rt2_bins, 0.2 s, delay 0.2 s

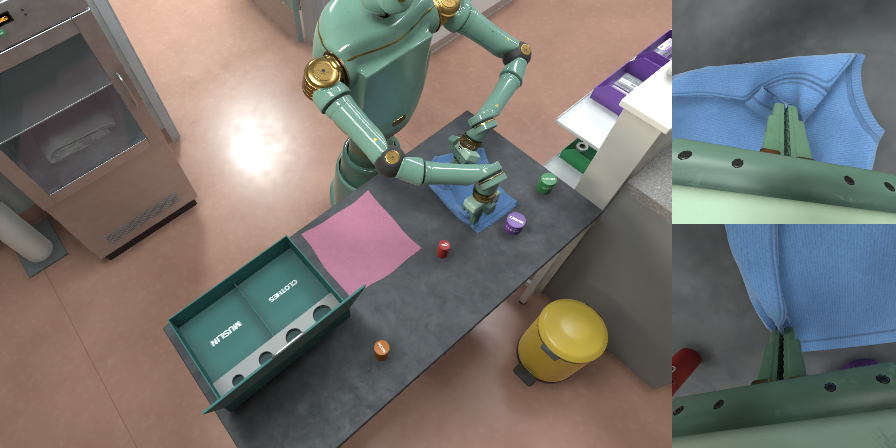R 571 -52 28, 4 -11 -99, 5 99 -11, 3. L 393 12 26, 1 -59 -81, -89 36 -27, 3. Base. Camera 981 -820 1398, -43 26 -86, 62 78 -8

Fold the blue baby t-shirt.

0 128 128 128 128 128 128 255 128 128 128 128 128 128 255 128 128 128
